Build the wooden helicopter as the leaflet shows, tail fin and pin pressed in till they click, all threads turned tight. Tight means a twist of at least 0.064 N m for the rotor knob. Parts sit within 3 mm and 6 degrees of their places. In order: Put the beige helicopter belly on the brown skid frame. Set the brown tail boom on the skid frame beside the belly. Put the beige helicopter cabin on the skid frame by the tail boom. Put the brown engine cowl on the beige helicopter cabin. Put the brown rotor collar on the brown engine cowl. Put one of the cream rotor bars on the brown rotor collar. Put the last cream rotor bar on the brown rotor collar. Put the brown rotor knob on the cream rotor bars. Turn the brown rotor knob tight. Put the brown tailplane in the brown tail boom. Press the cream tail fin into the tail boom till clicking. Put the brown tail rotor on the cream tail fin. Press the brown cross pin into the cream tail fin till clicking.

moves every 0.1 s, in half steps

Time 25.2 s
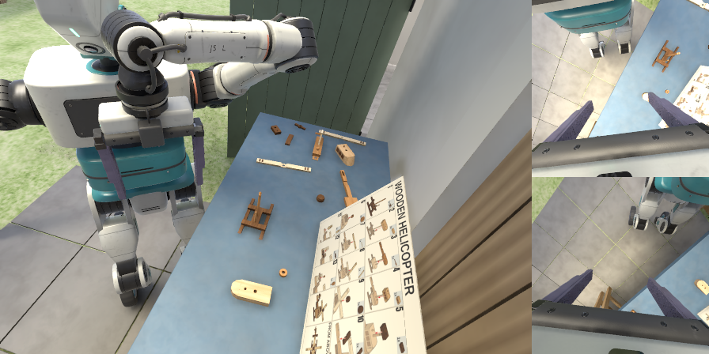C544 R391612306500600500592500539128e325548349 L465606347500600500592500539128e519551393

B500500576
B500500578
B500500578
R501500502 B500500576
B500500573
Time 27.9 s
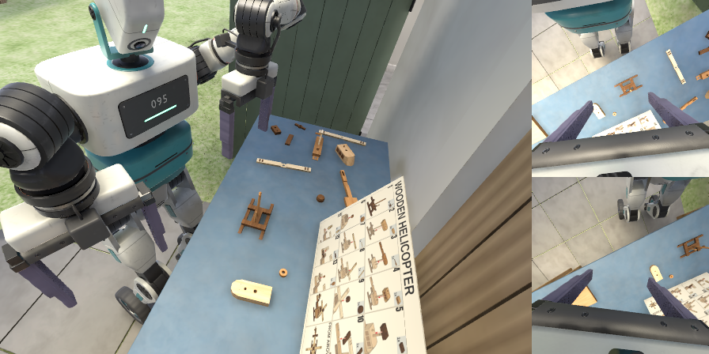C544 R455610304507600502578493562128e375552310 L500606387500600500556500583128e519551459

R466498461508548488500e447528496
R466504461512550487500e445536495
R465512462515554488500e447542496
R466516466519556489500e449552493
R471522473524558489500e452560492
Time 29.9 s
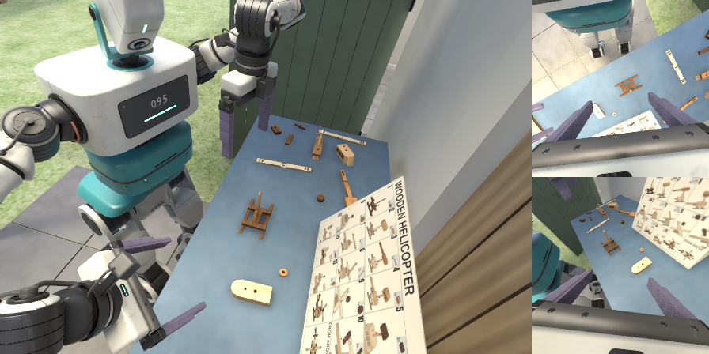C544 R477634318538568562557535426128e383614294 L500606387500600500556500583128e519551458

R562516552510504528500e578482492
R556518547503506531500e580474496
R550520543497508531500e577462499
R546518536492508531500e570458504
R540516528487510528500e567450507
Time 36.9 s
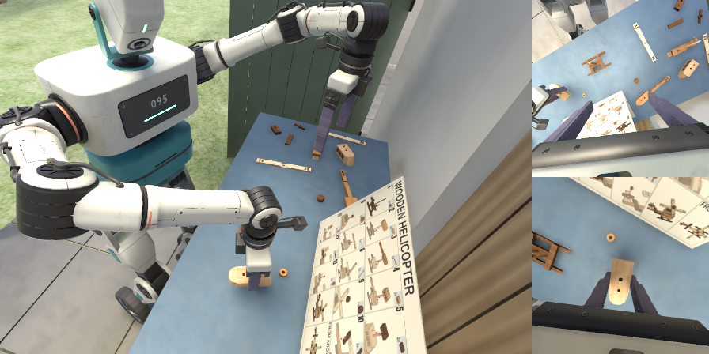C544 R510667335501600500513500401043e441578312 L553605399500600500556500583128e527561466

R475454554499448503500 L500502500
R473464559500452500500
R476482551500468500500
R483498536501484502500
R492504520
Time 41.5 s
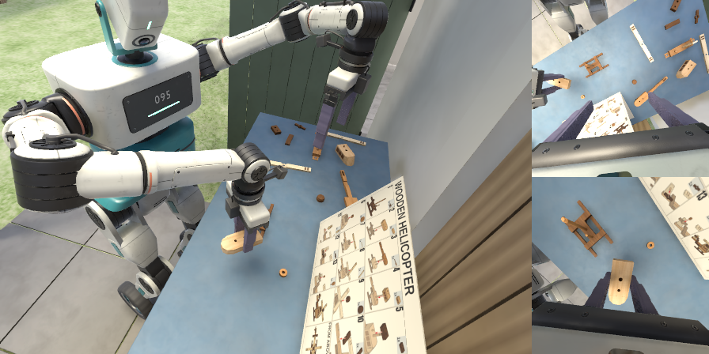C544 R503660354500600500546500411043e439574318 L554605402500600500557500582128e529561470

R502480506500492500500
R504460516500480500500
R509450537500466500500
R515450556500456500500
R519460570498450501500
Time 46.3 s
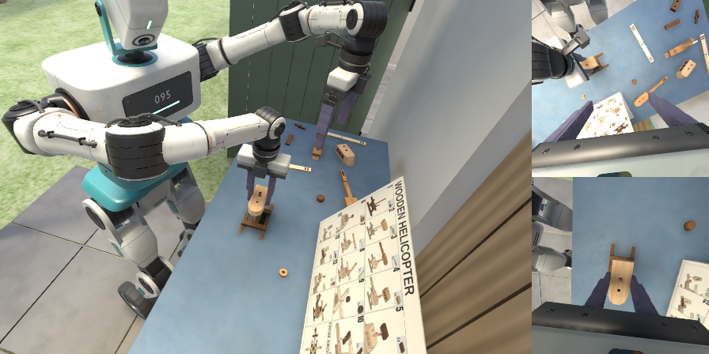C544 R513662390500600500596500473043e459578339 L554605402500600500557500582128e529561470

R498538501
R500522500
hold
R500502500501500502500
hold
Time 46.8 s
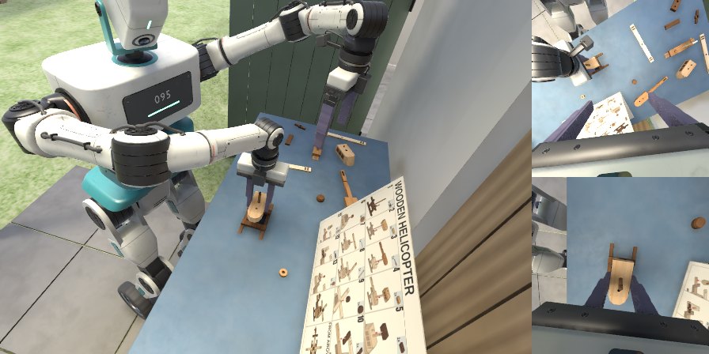C544 R513668390500600500596500473043e460582340 L554605402500600500557500582128e529561470

hold
R500516500
R500534500
R500542500
R500542500
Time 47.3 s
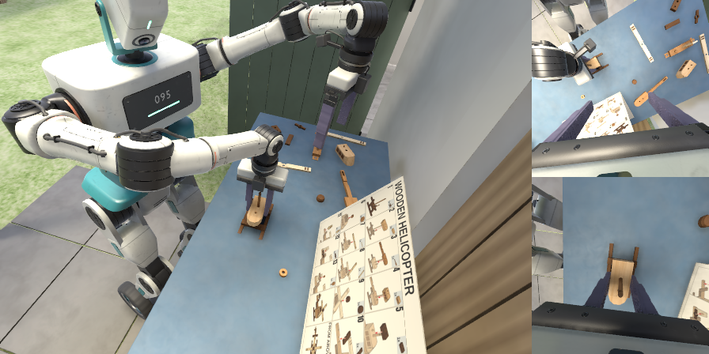C544 R512674390499600500596501473043e461585340 L554605402500600500557500582128e529561470

R500532500
R500520500
hold
hold
R500502500500500500514
hold
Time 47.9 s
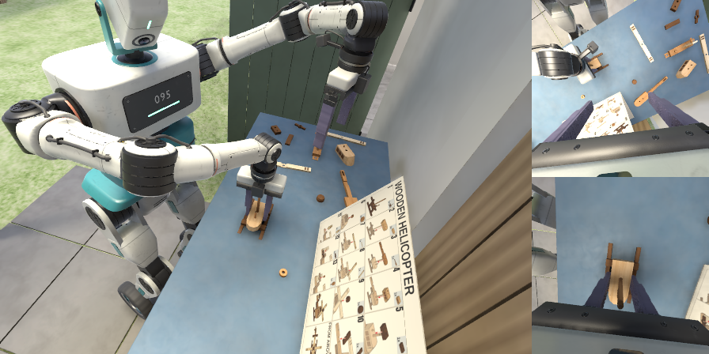C544 R513679390500600500596500473043e461588340 L554605402500600500557500582128e529561470

hold
hold
R500496500 L503500501
R500474500 L519496506499506498500
R500452500 L540496511499512496493
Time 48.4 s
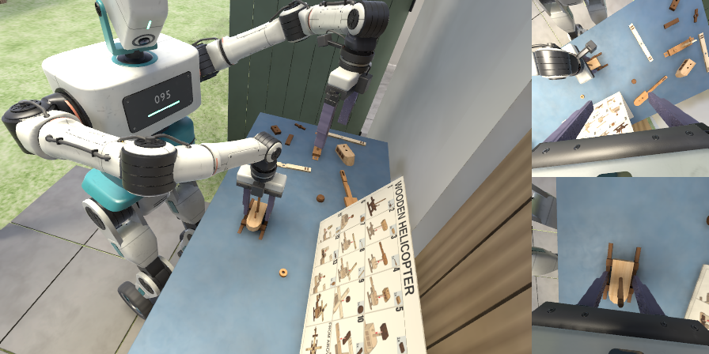C544 R512677390500600500596500473057e461587340 L555605403501600500558500581128e529561469

R500440500 L561518514497520497500
R500436500 L575546517494528496481
R504432488500506500500 L577566518493532494500
R507432472500514500500 L572572516493534492488
R514444439500526500500 L566576512493536492500e513538525
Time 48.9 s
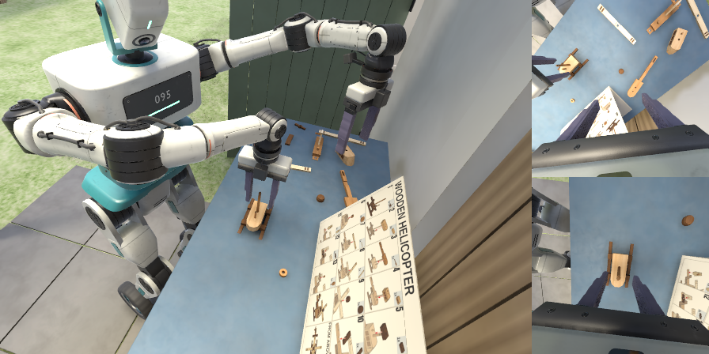C544 R513659387500600500595500469057e458578338 L574618407504600494578501563097e534570473

R520462411500534500500e474478471 L560580512491538493488
R524480397500540500500 L555584511489540493500
R525492395500544500500 L550588509489540493488
R524500393498546501500 L543590506490538495500
R524508393498544501500 L536594506490536495493
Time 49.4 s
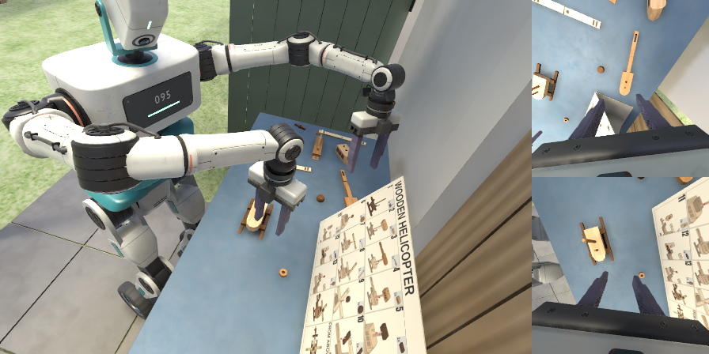C544 R520653360500600500576500435057e451576329 L589642410505598483595501530073e538584478

R524516397500538500500 L530596506490534495500e508544510
R522524404500532500500 L523596504492532496500
R517528430498520501500 L515590501493526498500
R510528458497508499500 L509584501494518500500
R505516483497502499500 L505562502496510500500
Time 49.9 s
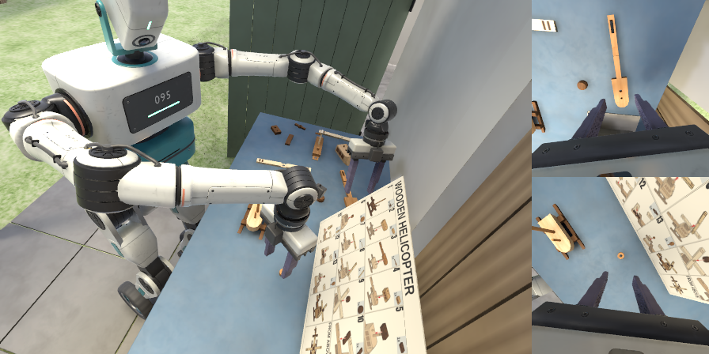C544 R525659338500600500557500418057e451582326 L595668411500597475600501504066e539597479

R502504495 L502536499
L499514498
L500504500
hold
hold
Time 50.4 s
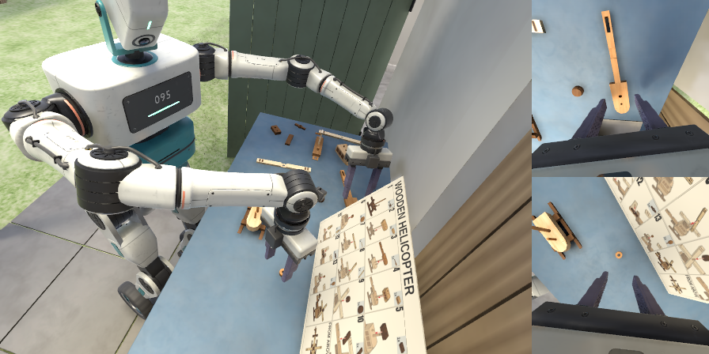C544 R525660337500600500557500418057e451583326 L595673411500597474600500502066e539600478

hold
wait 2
L500516496
L499532492
L500538489
L501534491
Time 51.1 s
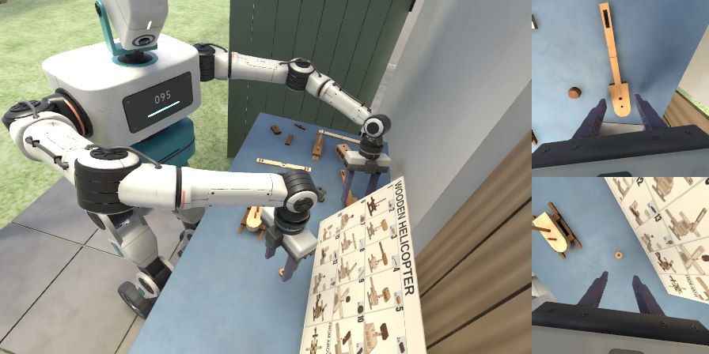C544 R525660337500600500557500418057e451583326 L595678409500597474600500502066e539602476

L499528492
L500520494
L501510497
hold
hold
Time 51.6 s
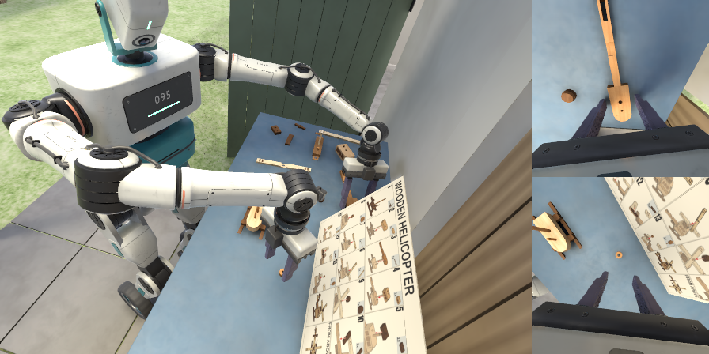C544 R525660337500600500557500418057e451583326 L595683408500597474600500502066e539605474

L500500500502500499460
L500500500502500499460
L500500500500500500460
L500500500500500500460
L500500500500500500460
L500500500500500500490
L500500500500500500490
L500500500500500500490
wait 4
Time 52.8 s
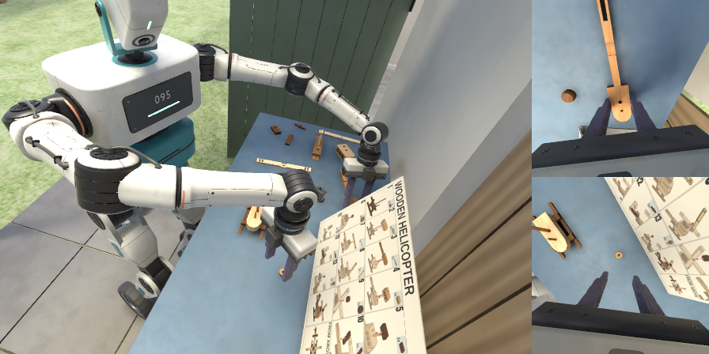C544 R525660337500600500557500418057e451583326 L595683408501597475600500502043e539605474

L499476498e500482504
L496448500e500470513
L487422499500502500500e501462521
L475410495500504500500e499456522
L460406489500506500500e498456524
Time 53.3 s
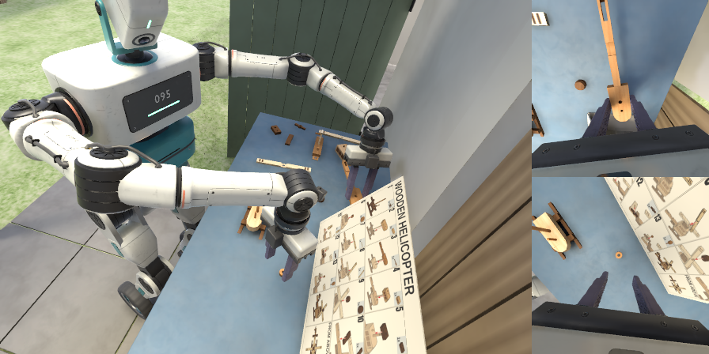C544 R525660337500600500557500418057e451583326 L592667407501597474600499501043e539596478

L445414489501508502500e493456528
L433422486501510502500e493460526
L424432484501510502500
L416440480501510502500
L409450480501512502500
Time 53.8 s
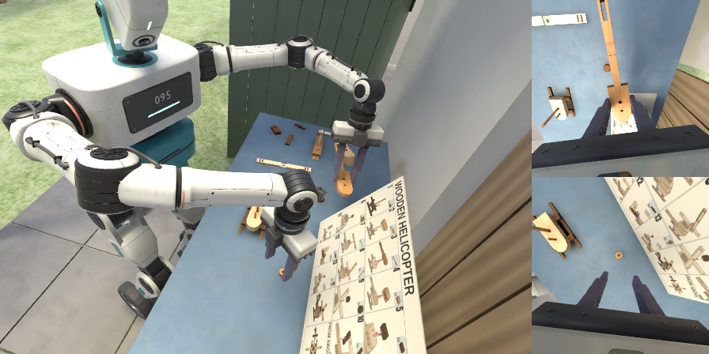C544 R525660337500600500557500418057e451583326 L573646403499597475600499492043e537586486

L405458480501512502500
L402464479499512503500
L400474477499510503500e495480504
L398480478501510502500
L397488476501510502500
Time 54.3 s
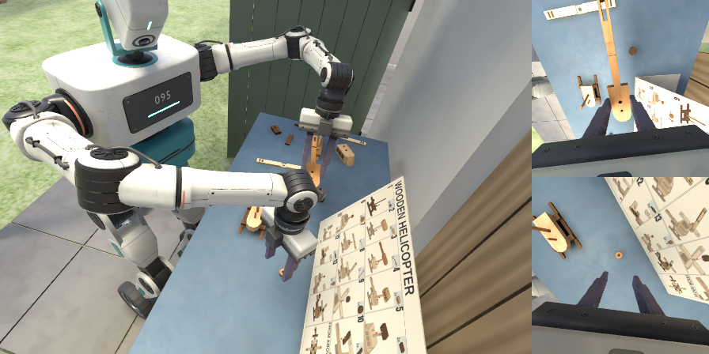C544 R525660337500600500557500418057e451583326 L545637397496597475598499482043e536581488

L397496476501510502500
L398508478500510500500
L401520479500508500500e502490476
L414538481501506502500e503496473
L430552483
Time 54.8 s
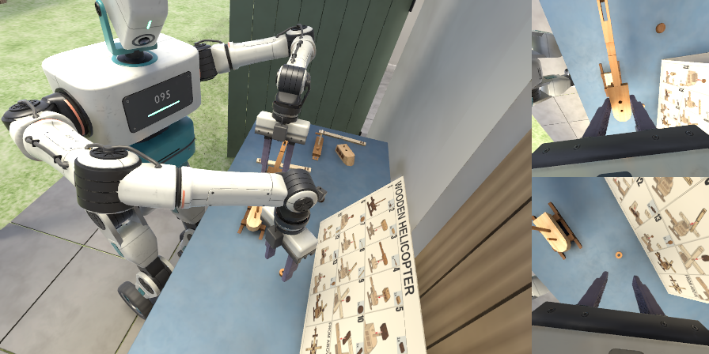C544 R525660337500600500557500418057e451583326 L520640392495597476597499475043e536579481

L459550492
L486538497
L498522501
hold
hold
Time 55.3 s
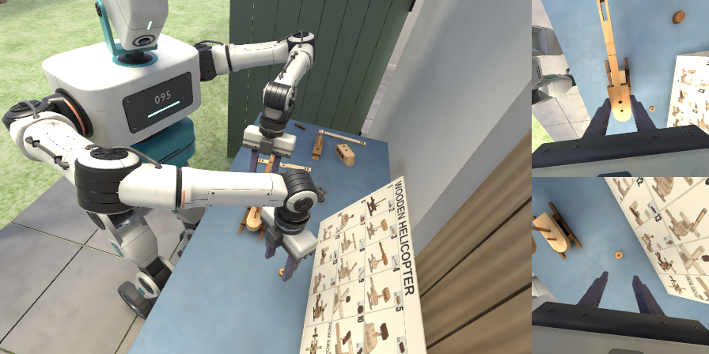C544 R525660337500600500557500418057e451583326 L513650390494597476597500474043e537582479

hold
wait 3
L501500497
L501502497497502499500
L500506500
L500508500
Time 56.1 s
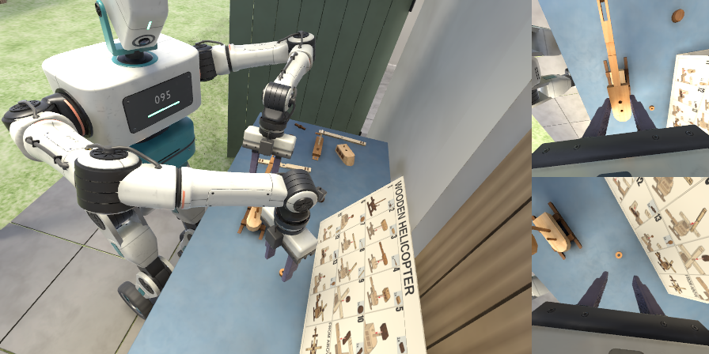C544 R525660337500600500557500418057e451583326 L513651390494597475596499473043e537583479

L500510500
L500510500
L501510497
L501510497
L500508500
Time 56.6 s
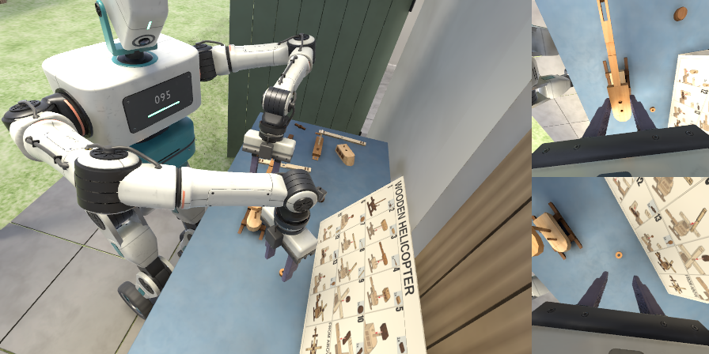C544 R525660337500600500557500418057e451583326 L513654389494597475596499473043e538584479

L499504503
L498502505
L498502505
L499502503
L499502498
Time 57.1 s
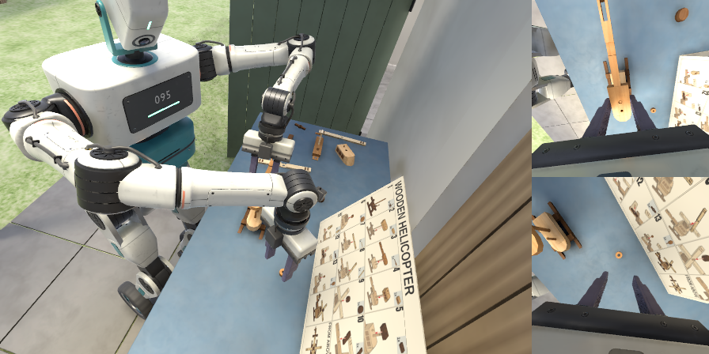C544 R525660337500600500557500418057e451583326 L513654390494597475596499473043e538584479

L501502497
L503500497
L501502497
L500502500
hold
hold
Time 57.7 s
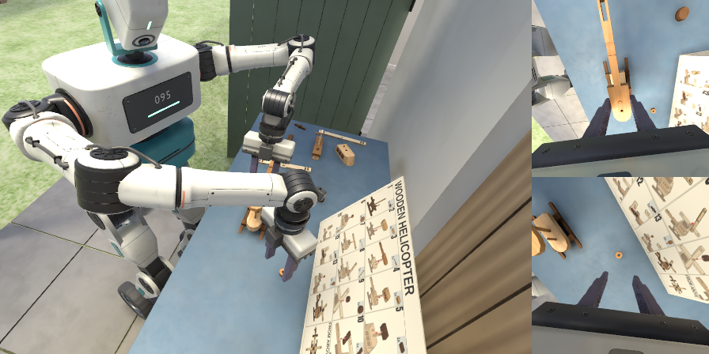C544 R525660337500600500557500418057e451583326 L513655390494597475596499473043e538585479

hold
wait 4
L500518500
L500536500
L500546500e502514495
L500548500e502514495
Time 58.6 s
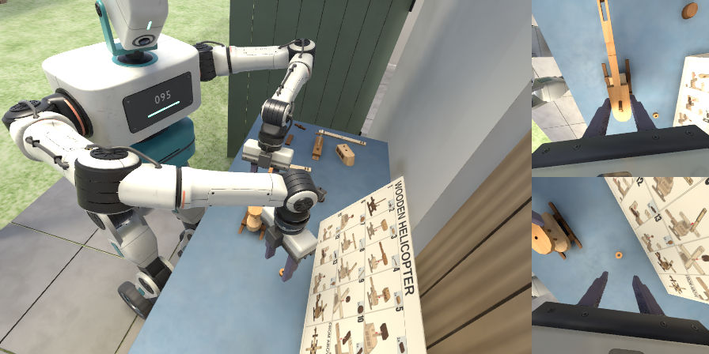C544 R525660337500600500557500418057e451583326 L513663390494597475596499473043e538587478

L500536500
L500522500
L500510500
hold
hold
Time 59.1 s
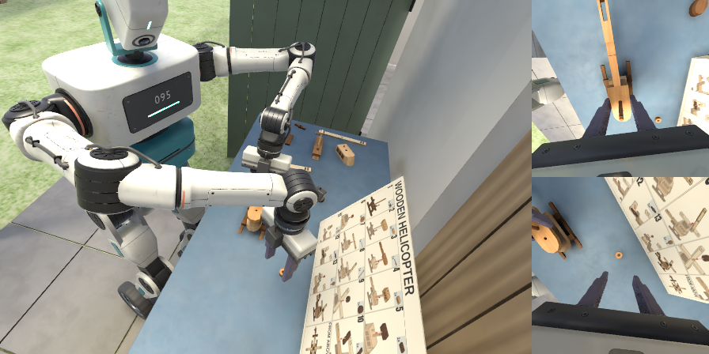C544 R525660337500600500557500418057e451583326 L513667390494597475596499473043e539589478

L500516500
L500530500
L500530500
L500520500
hold
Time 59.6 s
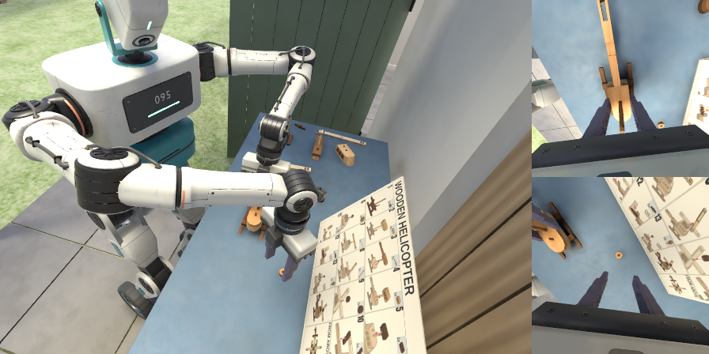C544 R525660337500600500557500418057e451583326 L513673390494597475596499473043e539592477

L500502500
hold
hold
L500502500500498500514
hold
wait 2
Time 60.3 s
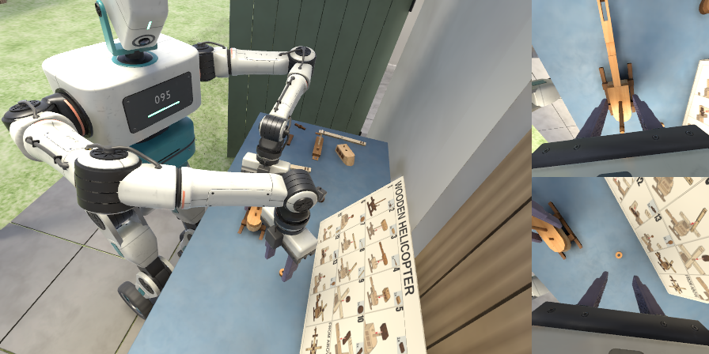C544 R525660337500600500557500418057e451583326 L513673390494597475597499474057e539593477

L500488500
L500466500
L500448500
L500440500e495468504
L510442511502500499500e495468515
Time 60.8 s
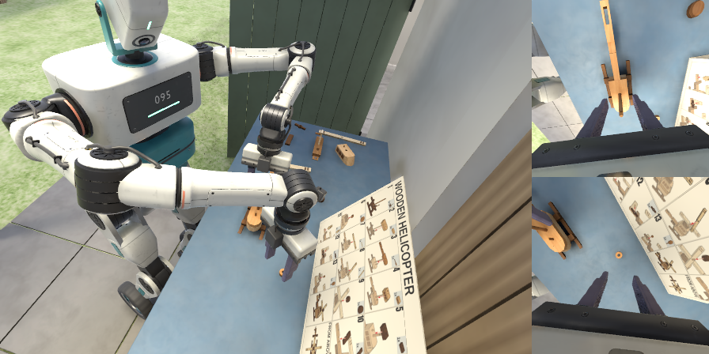C544 R525660337500600500557500418057e451583326 L513665390494597475597499474057e538588478

L530446529503496501500e493476539
L550458550504492500500
L567472565506490498500
L573484571506488500500
L574492573506486500500
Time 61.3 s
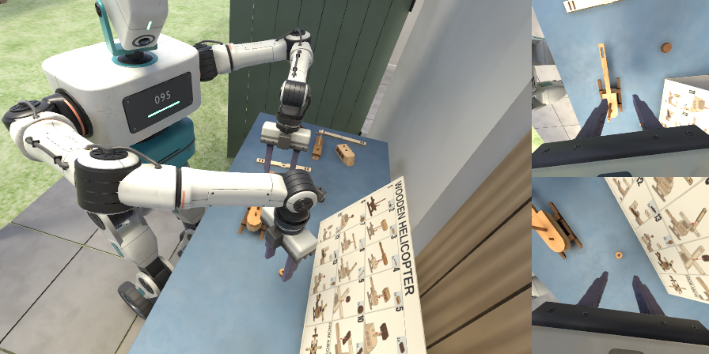C544 R525660337500600500557500418057e451583326 L527653404496597478598500482057e535585494

L574496573508486499503e483504558
L575498575508486499500e482502549
L577500574508486497504
L577502574508484497500
L574506573508484499500
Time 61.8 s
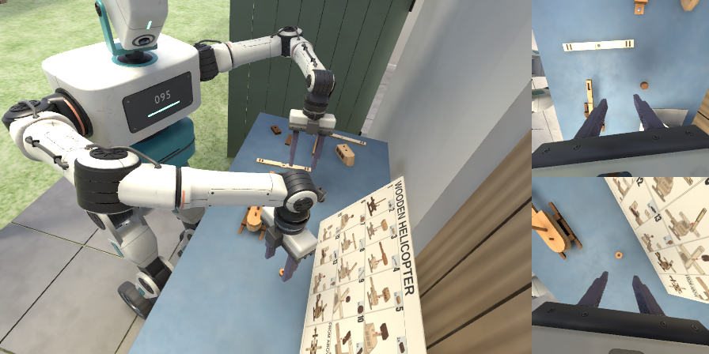C544 R525660337500600500557500418057e451583326 L546652422499599483600500494061e530588508

L574506573508484499500
L574506573508484499500
L574508573508484499503e491502516
L574510573509484501500e493500511
L574512573509484501500e499502503
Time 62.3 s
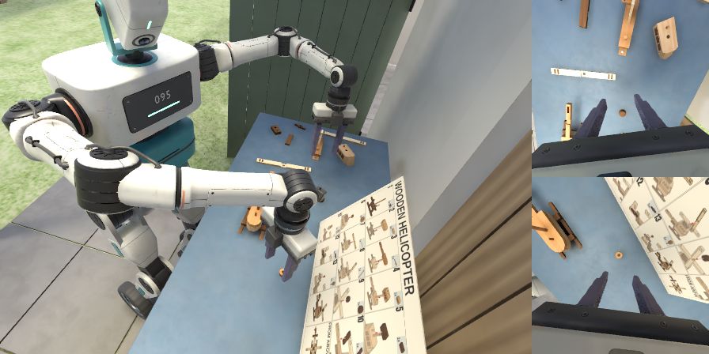C544 R525660337500600500557500418057e451583326 L569654445501600491599500511064e528590514

L572514574508484499500e499504503
L572514574508486499500e501502497
L574516573506488500500
L573520571506488500500
L570526568506488500500
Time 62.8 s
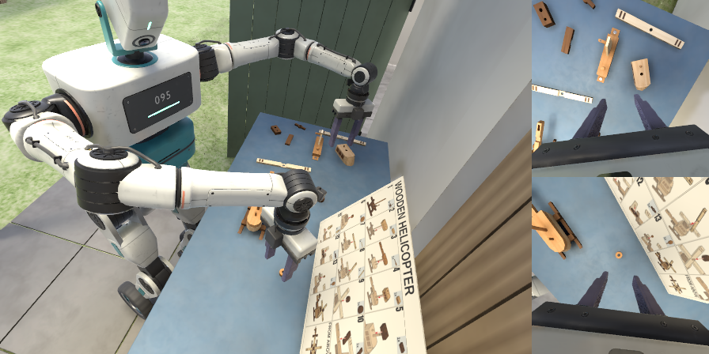C544 R525660337500600500557500418057e451583326 L589659466500600498597501524064e529591512

L569530564504492499500
L556532552504494499500
L536534534
L518526515501500497500
L508512504
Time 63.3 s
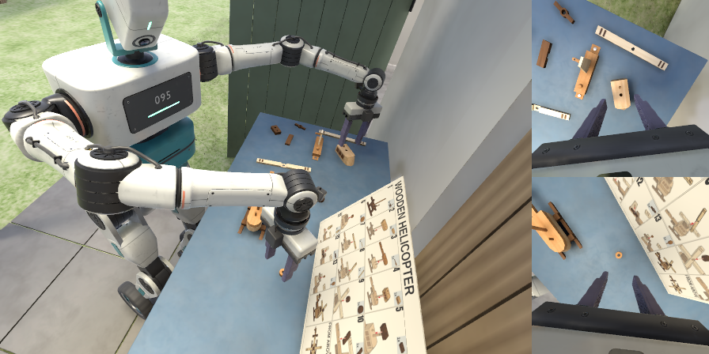C544 R525660337500600500557500418057e451583326 L602667478500600500596500529064e532595506

hold
hold
hold
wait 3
L500522500
L501542502e504506494
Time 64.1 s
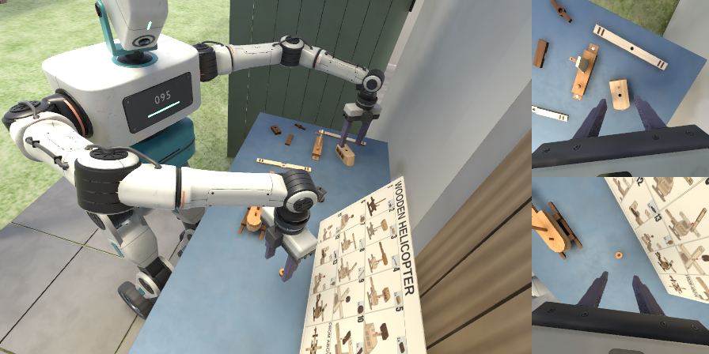C544 R525660337500600500557500418057e451583326 L602669478500600500596500528064e532595506

R500500500 L501552502
L500548500
L500540500
L502528499
L499514498
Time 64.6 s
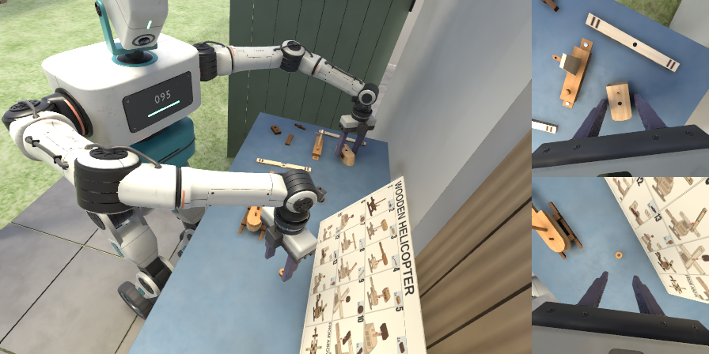C544 R525660337500600500557500418057e451583326 L602681478500600500596500528064e533599504

L499504498
hold
L500500500500500500460
L500500500500500500460
L500500500500500500460
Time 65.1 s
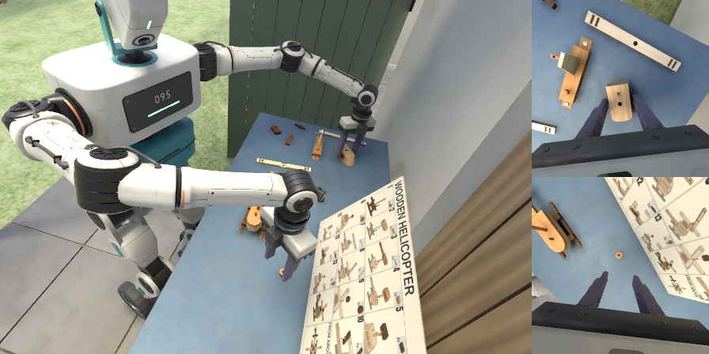C544 R525660337500600500557500418057e451583326 L602682478500600500596500528059e533599504

L500500500500500500460
L500500500500500500490
L500500500500500500490
L500500500500500500490
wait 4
L497476499
L493448494500504500500
L477428479500506500500
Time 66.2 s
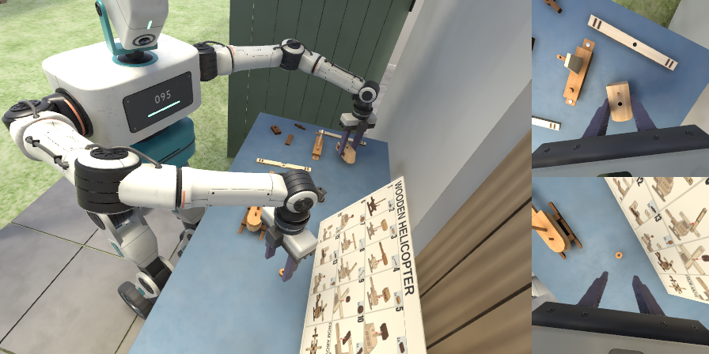C544 R525660337500600500557500418057e451583326 L601676477501600500596499527044e532597506

L460422461501508502500
L447428449501512502500
L437440440501512502500e487474518
L433450433501512502500
L429456430499514503500
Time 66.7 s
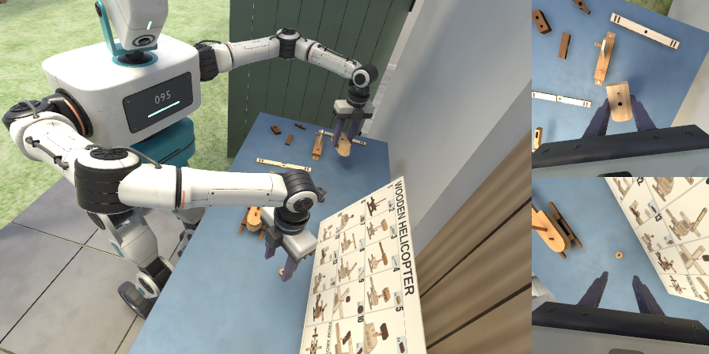C544 R525660337500600500557500418057e451583326 L587658463501600501598499517044e529590511

L428464426499514503500
L425468425499514503500
L425472425499516503500
L425476425498516501500e509482478
L425478423500516500500e510476471
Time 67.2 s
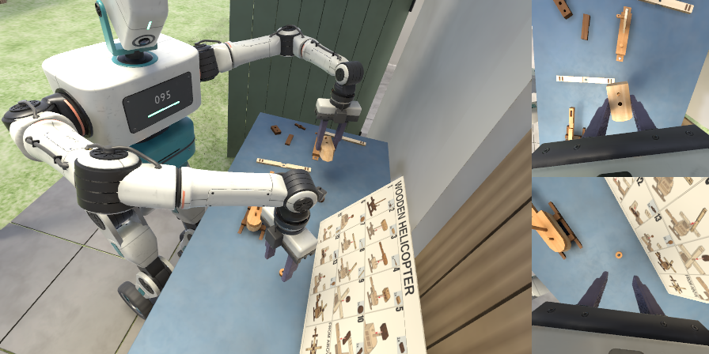C544 R525660337500600500557500418057e451583326 L568650444500600500600500504044e530587508

L423480424501516502500e514482463
L423484426499516503500e514480457
L425486425499516503500
L425488423498514501500
L423490424498514501500
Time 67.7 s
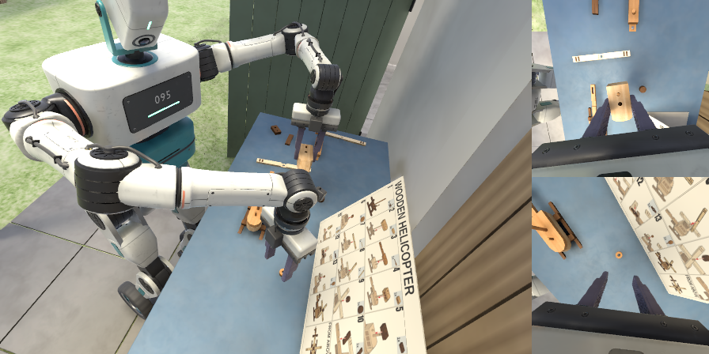C544 R525660337500600500557500418057e451583326 L545645421500600500599500488044e534581495

L423492424500514500500
L423494424501512502500e508478424
L423498424499512503500e503478422
L425502425498510501500e499482422
L428508426498508501500
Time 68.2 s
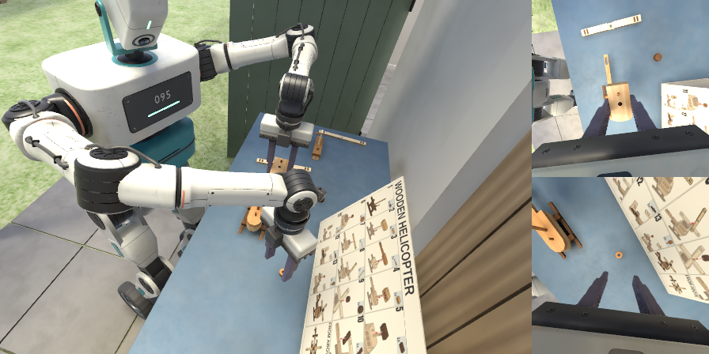C544 R525660337500600499557500418057e451583326 L523644400500600500597500476044e536576474

L434512433498506501500
L455520455
L480526480
L493518494
hold
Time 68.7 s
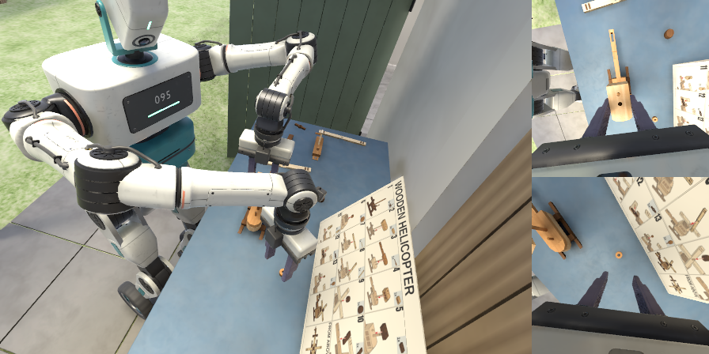C544 R525660337500600500557500418057e451583326 L513649390500600500597500474044e535577462

hold
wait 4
L502502499
L502504499
L500506500
L500508500
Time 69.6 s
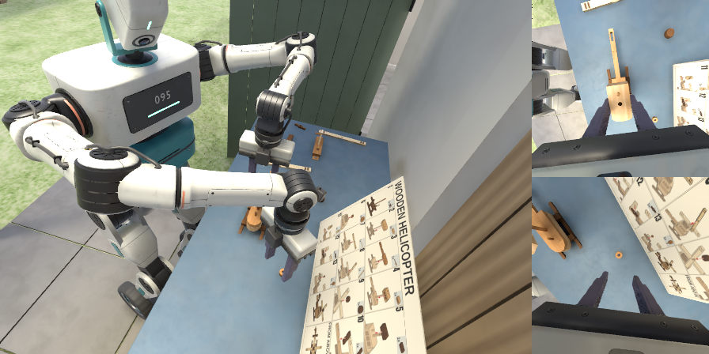C544 R525660337500600500557500418057e451583326 L513650390500600500597500474044e535578462

L500510500
L500512500
L502510499
L501508497
L500506500
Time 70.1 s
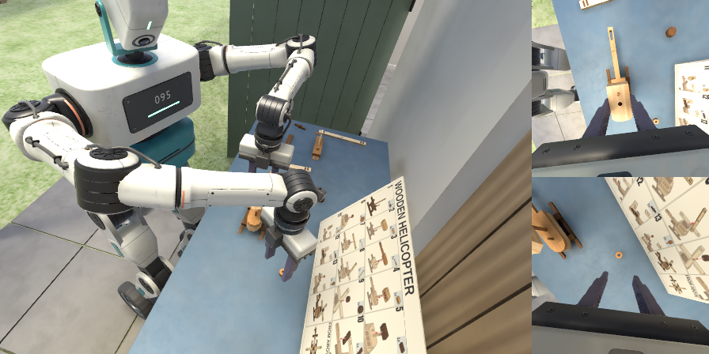C544 R525660337500600500557500418057e451583326 L513653389500600500597500474044e535579461

L499504503
L500502504
hold
L498502501502500499500
L499502498
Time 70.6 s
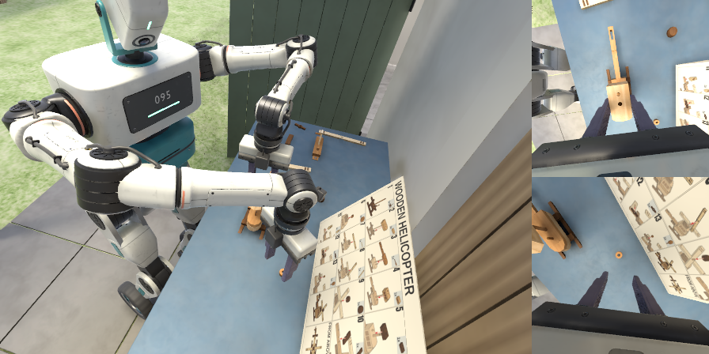C544 R525660337500600500557500418057e451583326 L513653390500600500597500474044e536579461

L501500497
L501500497
hold
L500502500
hold
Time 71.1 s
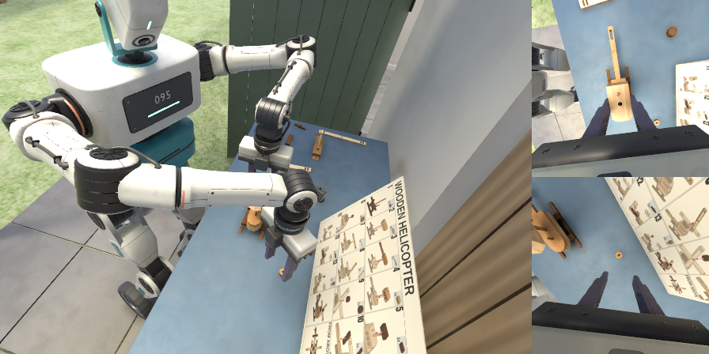C544 R525660337500600500557500418057e451583326 L513654390500600500597500474044e535579461

hold
hold
L500500500
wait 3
L500518500e501500502
L500536500
L500546500
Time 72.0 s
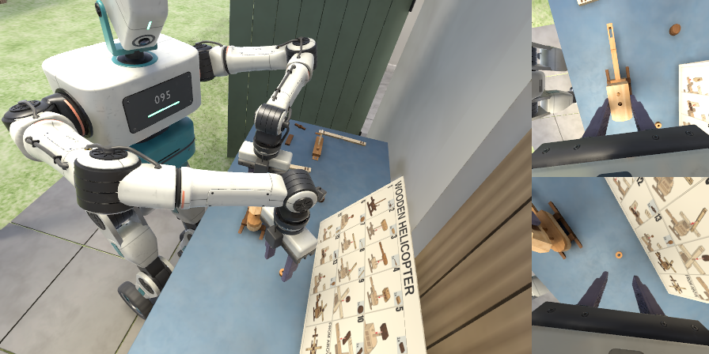C544 R525660337500600500557500418057e451583326 L513659390500600500597500474044e536580460

L500548500
L500538500
L500522500
hold
hold
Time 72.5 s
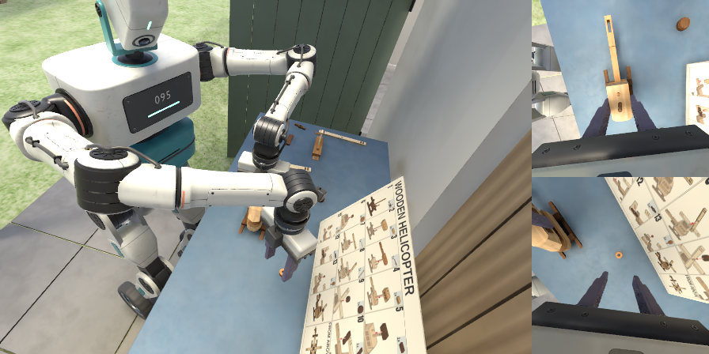C544 R525660337500600500557500418057e451583326 L513666390500600500597500474044e536585460

hold
L501508502
L500516500
L500516500
L500510500
hold
